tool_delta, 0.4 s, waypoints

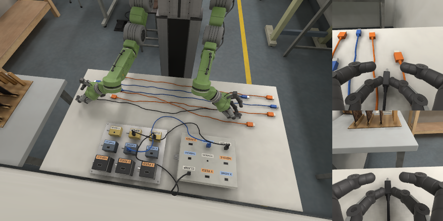R -479 715 477, -85 51 11, 14 1 99, 36, tips 18 -26 131, 18 26 131, -18 12 145, -18 -11 145. L 346 715 359, 81 52 -26, -29 -2 -96, 36, tips 18 26 130, 18 -26 131, -18 -14 146, -18 9 145. Base. Camera 1580, -2 89 46, 100 3 0

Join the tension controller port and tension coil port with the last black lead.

R545488458494484522501t500500500i500501500m500477488r500523487 L546517467507484476500t500500500i500499500m500525487r500477488 B500500500
